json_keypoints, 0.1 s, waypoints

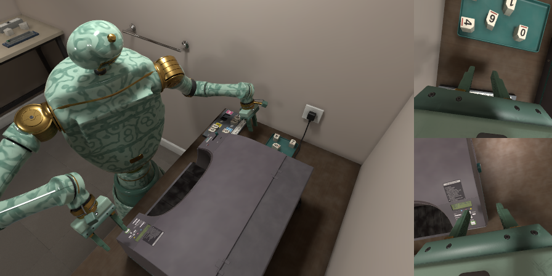R 460 -195 270, 49 19 -85, 36 -93 0, 60. L 234 593 87, 33 10 -94, 32 -95 1, 38. Base. Camera 877 -134 1041, -56 38 -74, 58 81 -2
{"right": {"points": [400.6, -218.0, 371.8, 445.4, -157.8, 270.0, 474.1, -232.1, 269.9]}, "left": {"points": [194.9, 581.8, 199.4, 243.2, 566.0, 86.9, 224.8, 620.8, 86.2]}, "base": [0.0, 0.0, 0.000]}

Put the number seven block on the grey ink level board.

{"right": {"points": [401.0, -218.2, 371.7, 445.7, -158.0, 269.9, 474.4, -232.3, 269.8]}, "left": {"points": [236.3, 594.1, 198.8, 287.3, 596.2, 86.4, 251.6, 641.7, 85.9]}, "base": [0.5, 0.1, 0.000]}
